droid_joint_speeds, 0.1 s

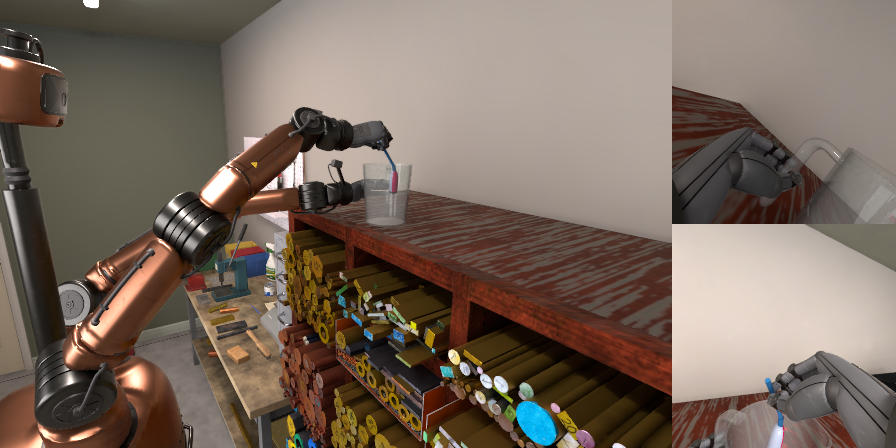R joints -3 34 39 44 -81 42 84, 687 -135 832, 77 40 -50, 63 -63 46, 0, tips 13 33 104, 19 46 106, 5 40 103, -8 37 46. L joints -29 59 -14 35 97 -12 -13, 771 -71 721, 69 -72 4, -73 -69 -1, 4, tips 13 -30 105, 18 -47 105, 3 -46 105, -11 -45 103. Torso joints 574. Camera 126 -869 874, 49 83 -25, 86 -51 0

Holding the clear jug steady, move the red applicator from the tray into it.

[-0.09, 0.20, 0.04, -0.29, 0.17, 0.28, -0.36, 1.00, 0.000, 0.000, 0.000, 0.000, 0.000, 0.000, 0.000, 0.000, 0.000, 0.000, 0.000, 0.000, 0.00, 0.00, 0.00, 0.00, 0.00, 0.00, 0.00, 1.00, 0.000, 0.000, 0.000, -0.004, 0.011, -0.007, 0.000, 0.000, 0.000, 0.000, 0.000, 0.000, 0.000]
